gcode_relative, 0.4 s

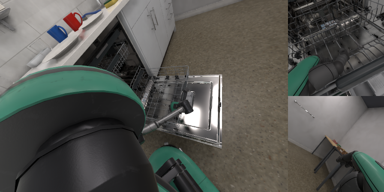R 669 -259 917, 58 11 -81, 78 20 59, 96, tips 15 -12 123, 21 106 124, 4 106 125, -13 107 122, -28 104 102. L 428 377 289, 37 7 -93, 52 -84 14, 9, tips 73 -81 75, 21 -104 125, 5 -106 125, -11 -111 120, -31 -105 102. Base. Head 59 40. Camera 242 73 1005, 4 66 -75, 75 -52 -41

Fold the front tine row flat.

T2 G91 G1 X-9.5 Y-0.1 Z43.7 A0.0 B0.0 C0.0 S10.3
T2 M100 (thumb) -0.4 2.2 0.4
T2 M100 (index) 0.0 0.0 1.0
T2 M100 (middle) -2.1 -0.2 0.0
T2 M100 (ring) -1.7 6.5 1.7
T2 M100 (little) 2.6 0.7 0.0
